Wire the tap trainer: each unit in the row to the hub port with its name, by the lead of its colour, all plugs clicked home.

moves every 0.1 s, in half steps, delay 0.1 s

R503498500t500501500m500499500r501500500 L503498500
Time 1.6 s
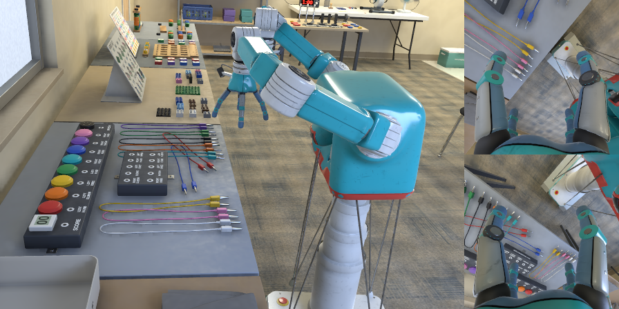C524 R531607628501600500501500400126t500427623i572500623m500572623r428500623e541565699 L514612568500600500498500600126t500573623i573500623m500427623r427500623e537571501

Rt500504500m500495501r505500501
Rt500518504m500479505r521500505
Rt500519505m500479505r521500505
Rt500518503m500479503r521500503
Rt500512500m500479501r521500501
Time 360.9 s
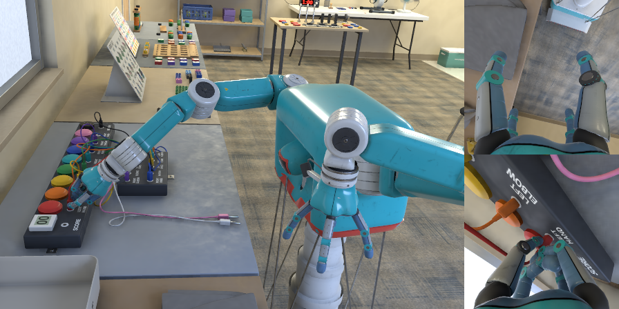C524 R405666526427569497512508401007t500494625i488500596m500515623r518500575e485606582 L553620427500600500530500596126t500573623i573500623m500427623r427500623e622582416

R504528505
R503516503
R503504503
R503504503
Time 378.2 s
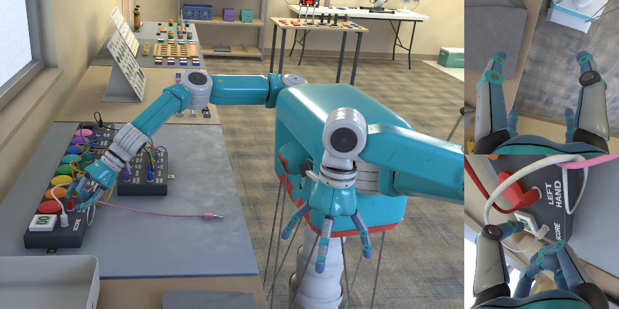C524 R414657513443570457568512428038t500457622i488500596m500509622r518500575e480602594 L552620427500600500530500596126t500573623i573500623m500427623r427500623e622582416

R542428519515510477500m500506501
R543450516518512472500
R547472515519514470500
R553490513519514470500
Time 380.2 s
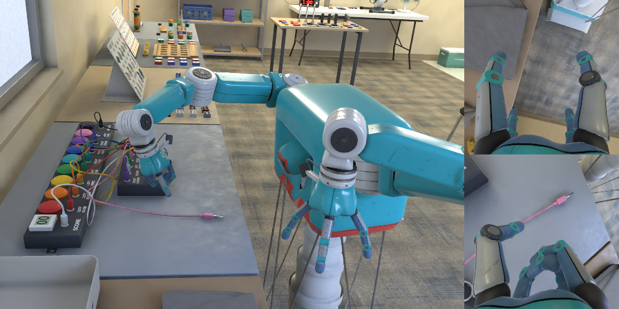C524 R469656531539591513529501404044t500457622i488500596m500515623r518500575e483598587 L552620427500600500530500595126t500573623i573500623m500427623r427500623e622582416

R550514515506516466500
R553518516504516468500
R558524516504516468500e489534530
R560534518504512473500e490534532
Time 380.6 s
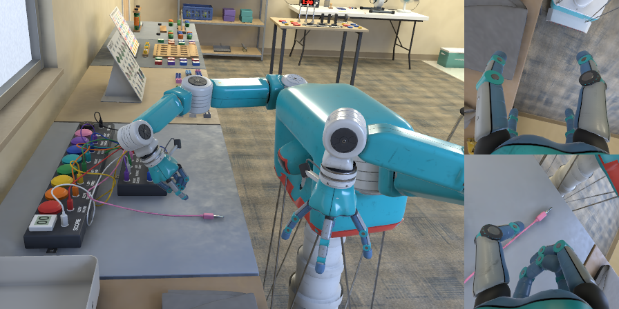C524 R480660534561579510517500402044t500457622i488500596m500515623r518500575e481605592 L552620427500600500530500595126t500573623i573500623m500427623r427500623e622582416

R557544515503508482500e494532534
R542538509
R522520505500502497500
R508506501
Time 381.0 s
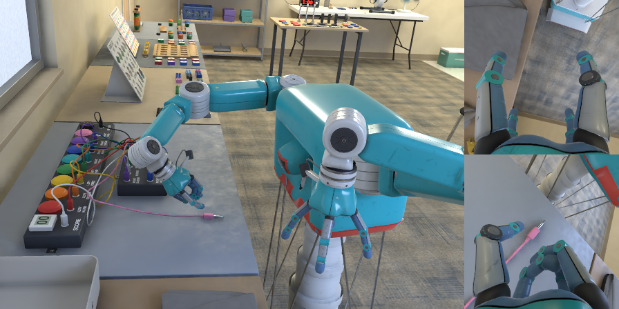C524 R491668537570571509512500401044t500457622i488500596m500515623r518500575e479611598 L552620427500600500530500596126t500573623i573500623m500427623r427500623e622582416

hold
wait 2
R503498500t500508500
Rt500517501
Rt500516502
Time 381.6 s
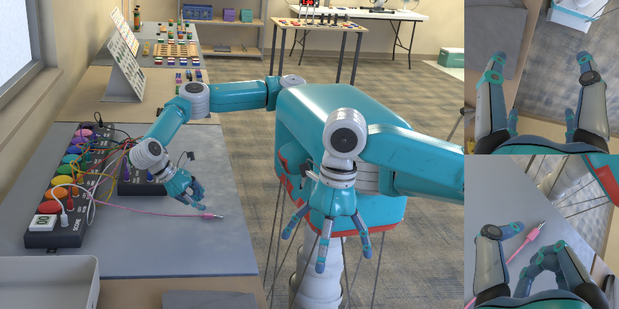C524 R491668537570571508512500401043t500458622i488500596m500515623r518500575e479612598 L552620427500600500530500596126t500573623i573500623m500427623r427500623e622582416

Rt500511501
hold
hold
hold
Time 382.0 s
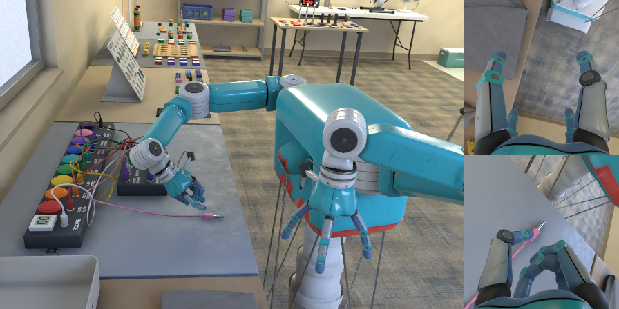C524 R492668537570571508512500401026t500475623i488500596m500515623r518500575e479612598 L552620427500600500530500595126t500573623i573500623m500427623r427500623e622582416

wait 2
R511518507500512500500t500501500
R518536511500524500500
R512534511500518500500
R505522503
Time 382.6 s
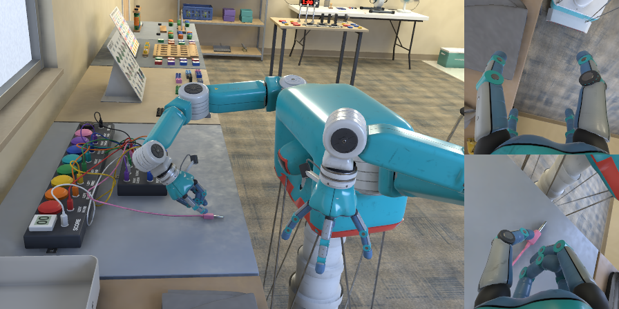C524 R493672538571571502503500400026t500476623i488500596m500515623r518500575e479614603 L552620427500600500530500595126t500573623i573500623m500427623r427500623e622582416

R504514499
R503512500
R500510500
R500506500
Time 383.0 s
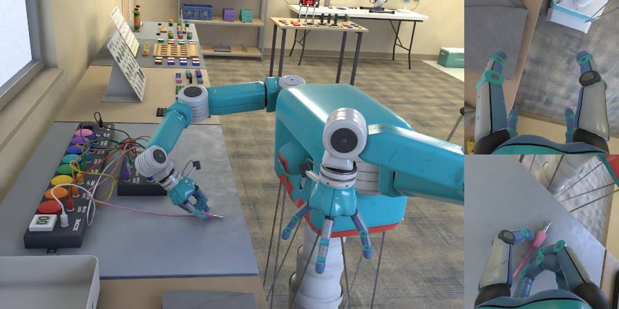C524 R494677539571571501501500400025t500476623i488500596m500515623r518500575e479617604 L552620427500600500530500596126t500573623i573500623m500427623r427500623e622582416

R500502500500502500500
hold
hold
hold
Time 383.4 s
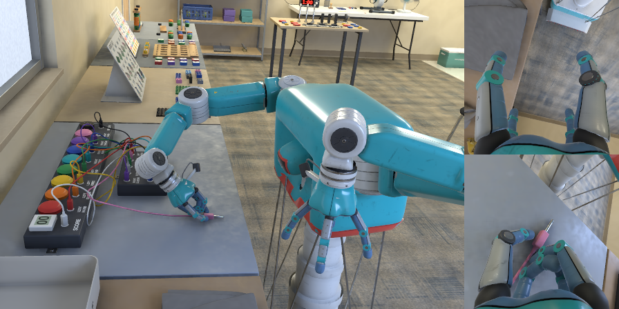C524 R494678539571571500500500400025t500476623i488500596m500515623r518500575e479618604 L552620427500600500530500596126t500573623i573500623m500427623r427500623e622582416

Rt500510500m500490499
Rt500516500m500484492
Rt500517499m500483491
Rt500517496m500485490
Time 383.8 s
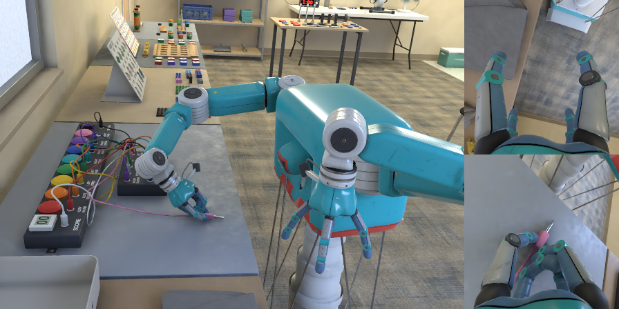C524 R494678538571571500500500400009t500484625i488500596m500507621r518500575e479618604 L552620427500600500530500596126t500573623i573500623m500427623r427500623e622582416

Rt500524489m500483488
Rt500529483
Rt500529483
Rt500529483
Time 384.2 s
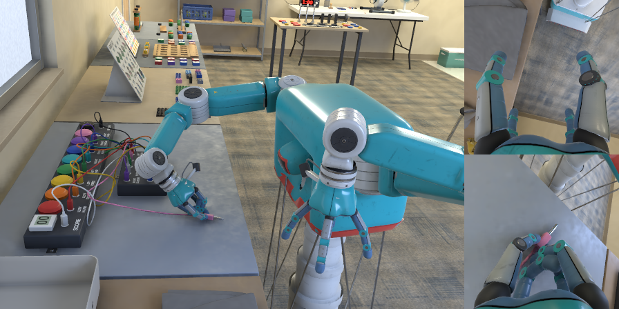C524 R494678539571571500500500400007t500489626i488500596m500510622r518500575e479618604 L552620427500600500530500596126t500573623i573500623m500427623r427500623e622582416

Rt500526484
Rt500521488
hold
hold
